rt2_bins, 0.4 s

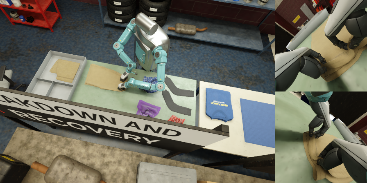R 405 129 18, 1 0 -100, 100 2 1, 0, tips 12 44 121, 16 57 124, 4 58 124. L 478 213 17, 1 -1 -100, -80 60 -1, 0, tips 18 -41 122, 29 -54 124, 5 -57 123. Base. Camera 825 987 1585, -27 -38 -89, -86 51 5

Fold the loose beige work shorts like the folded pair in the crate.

0 128 128 128 128 128 128 255 128 128 128 127 127 128 127 127 128 129 128 128 128 128 128 255 128 127 127 127 130 127 128 129 127 128 128 128
